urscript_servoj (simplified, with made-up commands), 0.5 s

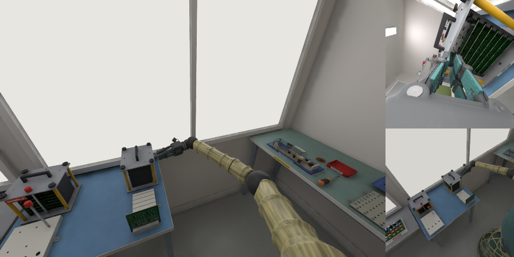R joints 62 28 117 62 147 73 -6, 891 -14 1030, -19 98 -10, 12 -7 -99, 13. Torso joints 741. Base. Camera 139 -25 1616, 85 -23 -48, -26 -97 0
servoj([1.0838, 0.4886, 2.0354, 1.0781, 2.5675, 1.2739, -0.0977])
rq_move(226)
set_torso([0.741])
set_base([0.000, 0.000, 0.0000])

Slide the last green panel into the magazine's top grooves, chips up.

servoj([1.3025, 0.6026, 1.8843, 1.4321, 2.2692, 1.4162, -0.1448])
rq_move(225)
set_base([0.000, 0.000, -0.0005])
